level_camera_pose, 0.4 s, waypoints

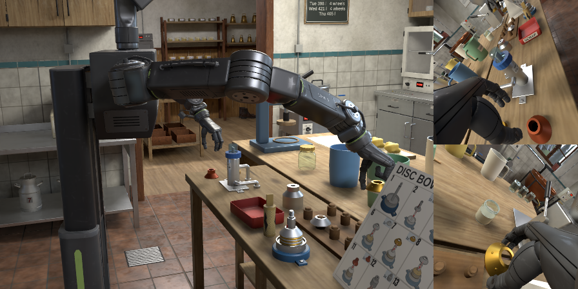R 397 373 1113, 0 100 0, 99 0 -17, 53, tips 13 5 105, 20 71 105, 5 71 105, -8 34 49, -18 34 44. L -31 424 1778, 0 100 0, -78 0 62, 44, tips 13 -11 105, 20 -68 106, 5 -68 105, -9 -34 56, -18 -33 50. Base. Camera 546, 0 23 97, 100 2 0
R599593528500600500599500483053t500500500i500500500m500500500r500500500l500500500 L492606695500600500422500562044t500500500i500500500m500500500r500500500l500500500 B500500500

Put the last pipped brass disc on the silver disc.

R577589527500600500575500434038t500509500i500496500m500496499r500501499l500501499 L492606695500600500422500562045
